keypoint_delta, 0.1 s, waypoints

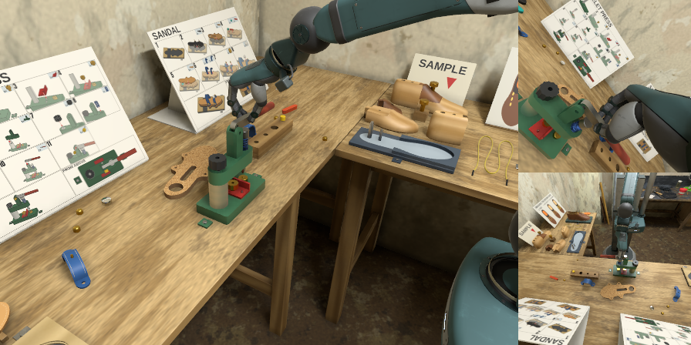R -14 368 775, -1 98 17, -89 -8 45, 7, tips 16 37 123, 23 60 125, 7 58 124. Base. Camera 554, 2 55 83, 100 -3 0

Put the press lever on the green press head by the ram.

R490507507511498490523503485t501519492i499492497m499491495 B500500500
